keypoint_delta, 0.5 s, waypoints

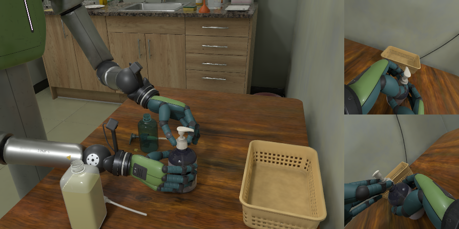R 14 466 625, 84 21 50, 52 0 -86, 61, tips 17 7 124, 22 82 125, 5 83 125, -12 85 121, -27 82 109. L 7 399 629, 16 61 -78, -98 3 -18, 21, tips 15 -29 124, 21 -65 126, 4 -65 125, -13 -85 121, -26 -85 110. Camera 1293, -2 46 89, 100 4 0

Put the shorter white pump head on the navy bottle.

R500503500507501488491502513t501538493i499479497m500487498r500495500l500498500 L514504501489501503460502491t502478493i499515495m500507498r500500500l500500500
